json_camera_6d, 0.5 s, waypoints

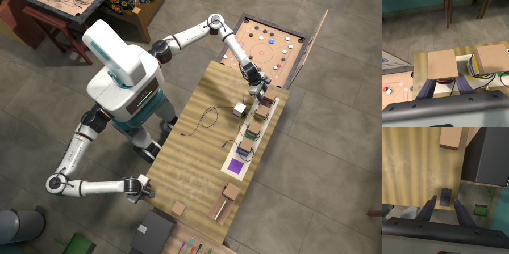R -237 337 1348, 7 32 94, -50 83 -25, 56. L 430 -161 1477, 51 49 71, -46 85 -26, 52. Base. Camera 1416, -7 -32 -95
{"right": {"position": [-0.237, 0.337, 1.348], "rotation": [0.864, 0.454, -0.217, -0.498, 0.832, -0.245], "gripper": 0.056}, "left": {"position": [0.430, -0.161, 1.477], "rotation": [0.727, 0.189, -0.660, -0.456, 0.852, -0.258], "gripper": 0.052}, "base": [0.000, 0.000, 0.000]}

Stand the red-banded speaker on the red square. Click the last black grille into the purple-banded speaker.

{"right": {"position": [-0.237, 0.337, 1.348], "rotation": [0.864, 0.454, -0.217, -0.498, 0.832, -0.245], "gripper": 0.056}, "left": {"position": [0.429, -0.162, 1.475], "rotation": [0.725, 0.188, -0.662, -0.456, 0.852, -0.258], "gripper": 0.043}, "base": [0.000, 0.000, 0.000]}
